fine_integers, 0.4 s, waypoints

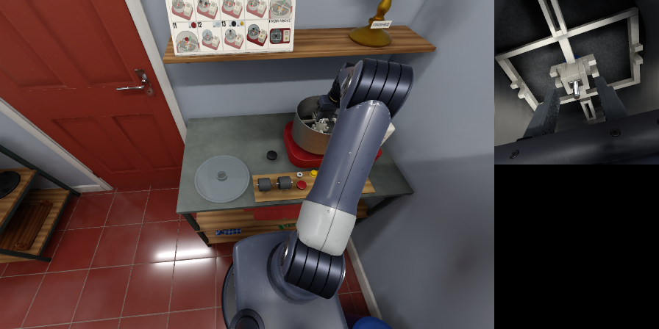R 616 -260 204, 18 0 -98, 3 100 0, 47. Base. Camera 13 145 773, 57 -6 -82, -11 -99 0
61622,-25999,20419,460,29578,24,4663,0,0,0

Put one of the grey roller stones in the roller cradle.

58853,-24223,24270,2950,29679,272,7646,4,4,0
